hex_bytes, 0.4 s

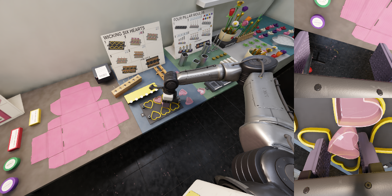R 119 582 333, -1 99 -16, 18 16 97, 44. L -603 355 49, 0 100 0, 79 0 61, 94. Camera 1399, 0 85 53, 100 0 0

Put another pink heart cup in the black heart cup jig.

8027FD7DF7FC7F18048F9800800800800800800000
